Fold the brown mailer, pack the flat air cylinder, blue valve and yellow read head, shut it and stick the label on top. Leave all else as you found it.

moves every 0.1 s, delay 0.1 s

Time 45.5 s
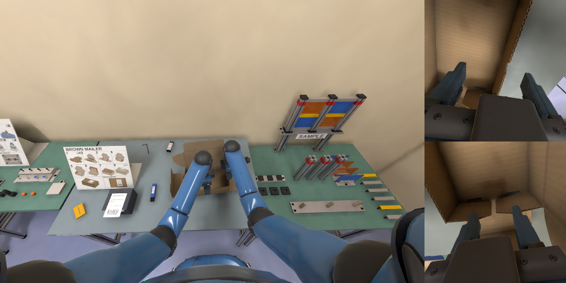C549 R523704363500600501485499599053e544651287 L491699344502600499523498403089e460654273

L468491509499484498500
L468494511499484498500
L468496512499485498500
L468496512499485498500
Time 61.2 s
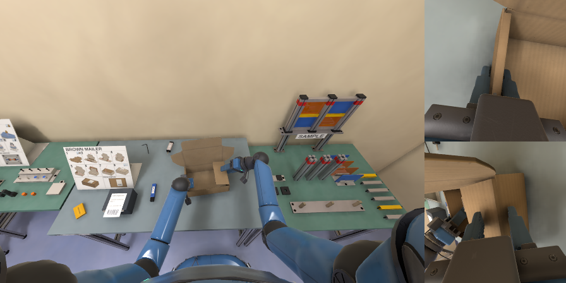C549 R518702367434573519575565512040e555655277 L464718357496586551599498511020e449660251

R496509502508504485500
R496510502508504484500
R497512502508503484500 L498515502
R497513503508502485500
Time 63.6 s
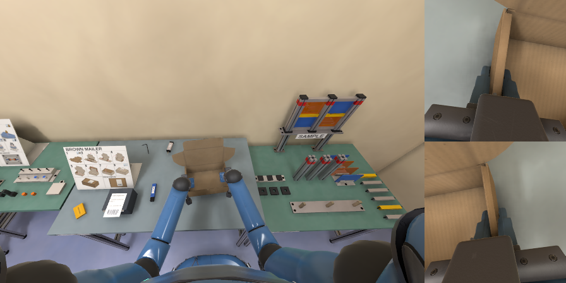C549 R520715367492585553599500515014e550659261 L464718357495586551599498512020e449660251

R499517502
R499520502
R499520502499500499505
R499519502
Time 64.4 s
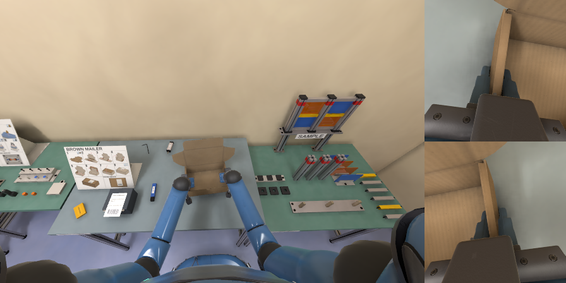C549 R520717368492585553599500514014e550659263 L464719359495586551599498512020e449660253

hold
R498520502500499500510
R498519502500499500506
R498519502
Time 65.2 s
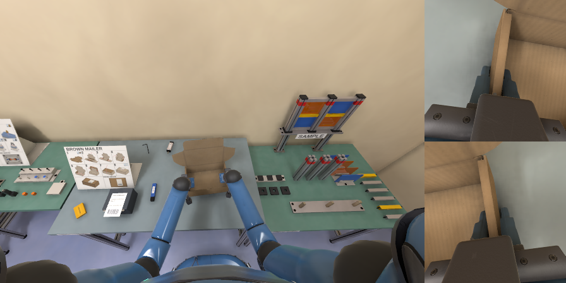C549 R520719367492586550599500515020e549659264 L465718358495586551599498512020e449660252

R499469504 L498469502
R499450505 L499449504
R501447499501501500500 L497448498502499500538
R501453497497502500500 L485460487500496499500
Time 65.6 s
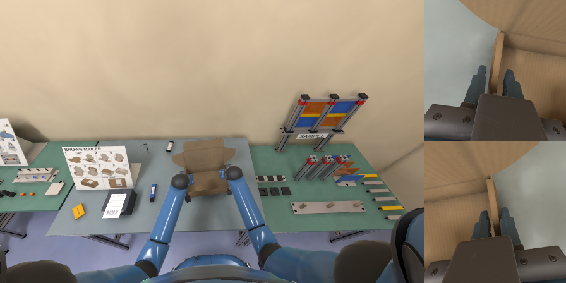C550 R520706365492585551599500515020e550659259 L464706356494585552599499513030e449660247

R500464498493503500500 L471474477498493499500
R499480501494503499500 L465481475496491499500
L463483476495491499500
L463484475495491499500
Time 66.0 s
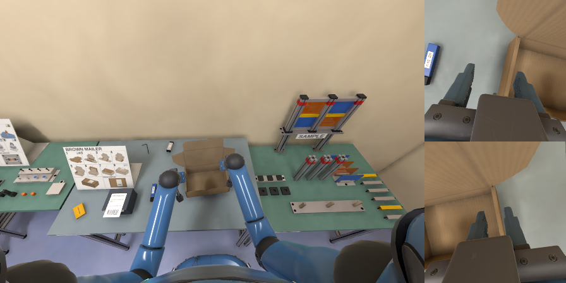C549 R520691366494589546599500512030e548658266 L454692349491587549598498522064e447660244

L467484475496491498500
L480490483497494499500
hold
hold
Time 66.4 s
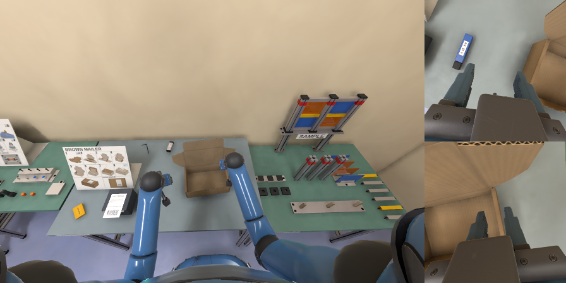C549 R520691366495589545599500511030e548658266 L441686339488590542594497533064e447660239

L500501501
hold
hold
R501500498
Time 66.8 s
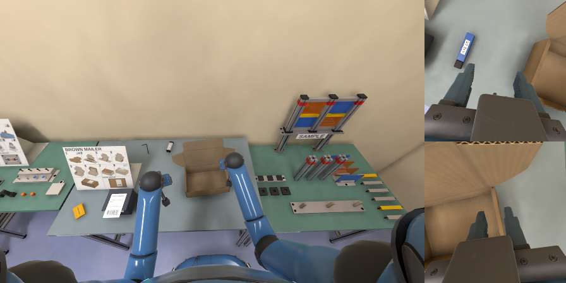C549 R520691366495589545599500511030e548658266 L440686339487590542594498533064e447660239

R501499497 L499500499
R501499498 L499500499
hold
hold
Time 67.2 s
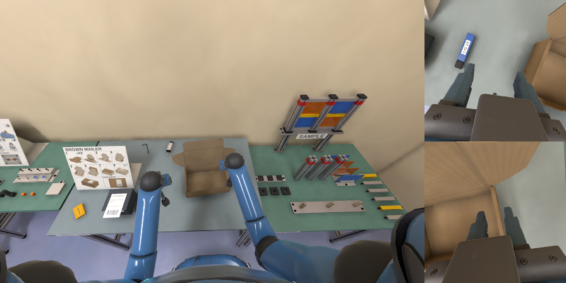C549 R521690366495589545599500511030e548658266 L440686339487590542594498533064e447660239

hold
B500501496
B500503485
B500505473
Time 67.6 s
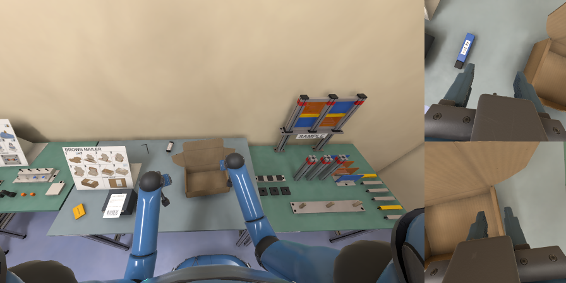C549 R521691365495589545599500511030e548658265 L440686339487590542594498533064e447660239

B500506461
B501508451
B501510442
R500500500 B501511435
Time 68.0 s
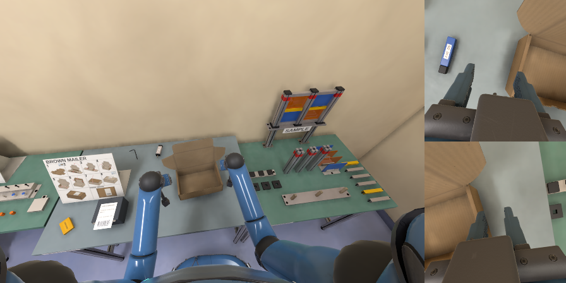C549 R521691366495589545599500511030e548658266 L440686339487590542594498533064e447660239

B501512430
B501513427
B501513425
B501512426
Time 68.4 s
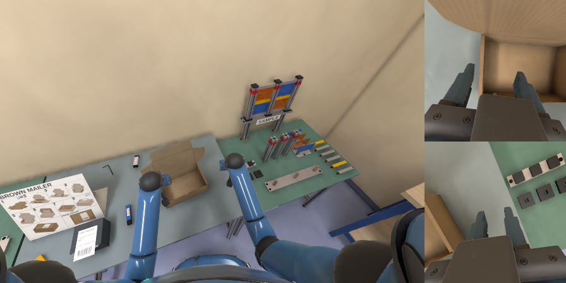C549 R521691365495589545599500511030e548658265 L440686339487590542594498533064e447660239

B501511430
B501511436
B501510443
B501508452
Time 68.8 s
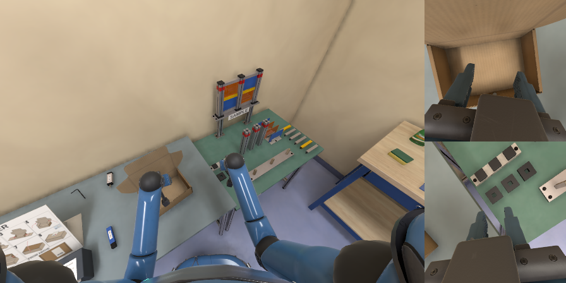C549 R520691365495589545599500511030e548658265 L440686339487590542594498533064e447660239

B501506462
B500505474
B500502486
hold
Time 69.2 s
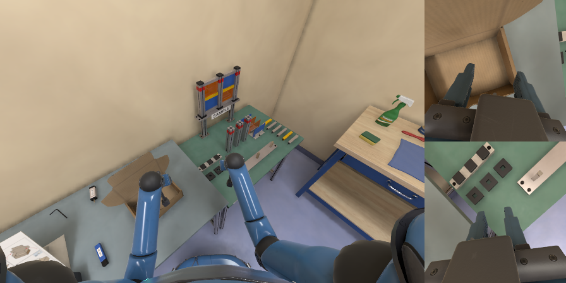C549 R521691365495589545599500511030e548658265 L440686339487590542594498534064e447660239

hold
hold
hold
L481501487498498500500
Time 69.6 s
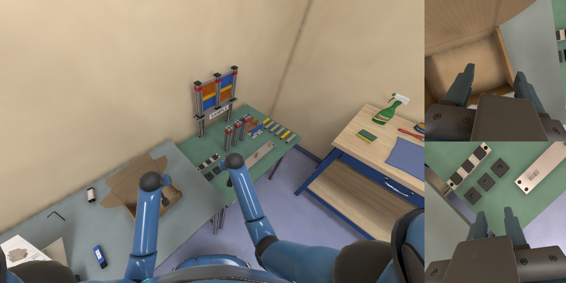C549 R520691365495589545599500511030e548658265 L440686339487590542594498533064e447660239

L463503473497496499500
L458504469497496499500
L457505470497497499500
L457506470497498499500
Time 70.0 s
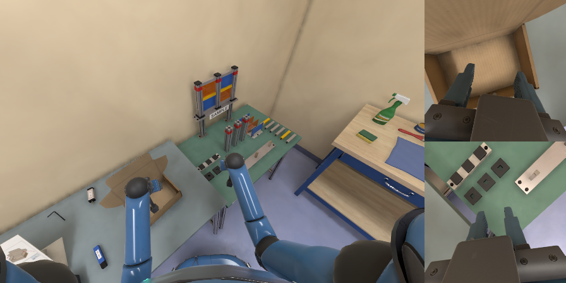C549 R521691365495589545599500511030e548658265 L428687329487591538593498537064e449660233

L457507471497498500500
L457508471498498500500
L457510471498498500500
L457511471
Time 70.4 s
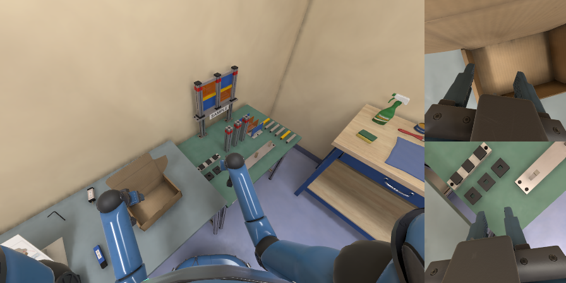C549 R521691365495589545599500511030e548658265 L408690316487593535592497540064e453659229

L457511472
L456512474
L454512478
L452511486499499501500
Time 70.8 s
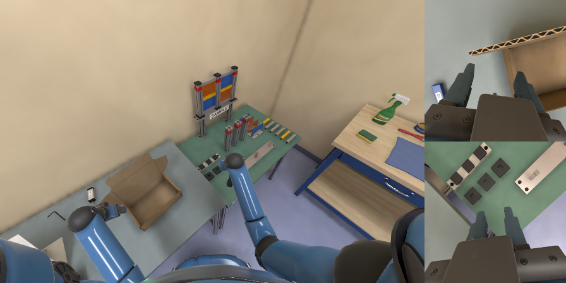C549 R521691366495589545599500511030e548658266 L389695304487593534591497541064e455659233

L450510494499498501500
L449508506499497501500
L451504517499497501500
L455500526499496501500
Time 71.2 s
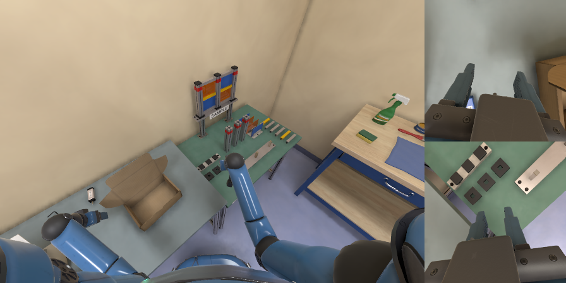C549 R521691365495589545599500511030e548658265 L368700301486593533590498543064e444660242

L459498532499496501500
L463497536499496501500
L465495539499496500500
L468494541499496500500
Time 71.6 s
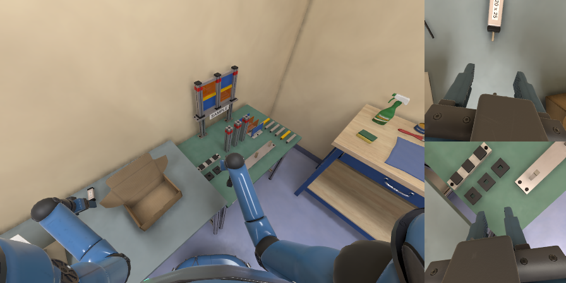C549 R521691365495589545599500511030e548658265 L349700314484594531588499548064e426656254

L471494539500497501500
L483496524500498501500
L495497508
hold
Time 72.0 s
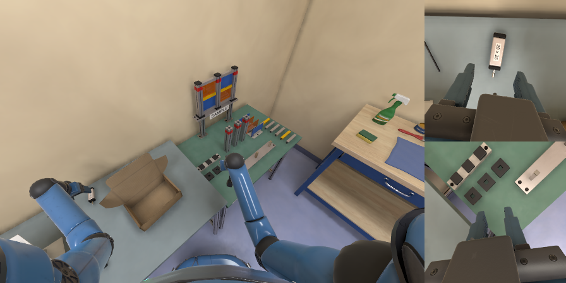C549 R521691365495589545599500511030e549658265 L337698329482594529585500552064e413649265

hold
hold
hold
L500501501
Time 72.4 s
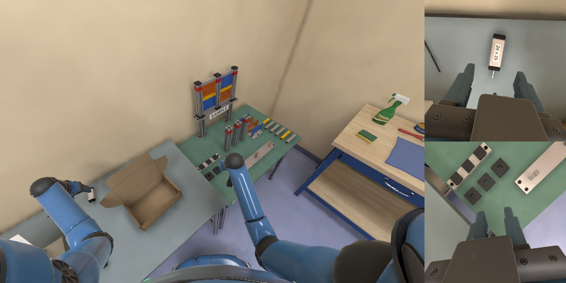C549 R520691366495589545599500511030e548658266 L337697329482594529585500552064e412649266

L501501502
L501500501
hold
hold
